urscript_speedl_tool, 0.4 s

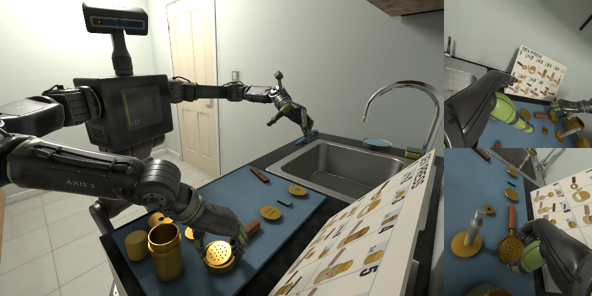R -17 375 340, -1 100 -1, 94 1 35, 57, tips 14 11 125, 21 83 125, 4 82 125, -12 78 122, -28 79 109. L 207 185 643, -53 43 -73, -81 0 59, 96, tips 15 12 123, 21 -106 124, 4 -106 125, -13 -107 122, -28 -104 102. Base. Camera 420, -1 37 93, 100 3 0

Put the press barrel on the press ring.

speedl(in_tool([0.000, 0.000, 0.000, 0.00, 0.00, 0.00]), a=5) # right
rq_move(68) # right
set_thumb([0.002, -0.012, 0.000]) # right
set_index([0.000, 0.008, 0.000]) # right
set_middle([0.000, 0.012, 0.000]) # right
set_ring([0.000, 0.024, 0.000]) # right
set_little([-0.001, 0.025, -0.002]) # right
speedl(in_tool([0.000, 0.000, 0.000, 0.00, 0.00, 0.00]), a=5) # left
rq_move(0) # left
set_thumb([0.000, 0.000, 0.000]) # left
set_index([0.000, 0.000, 0.000]) # left
set_middle([0.000, 0.000, 0.000]) # left
set_ring([0.000, 0.000, 0.000]) # left
set_little([0.000, 0.000, 0.000]) # left
set_base([0.000, 0.000, 0.000])
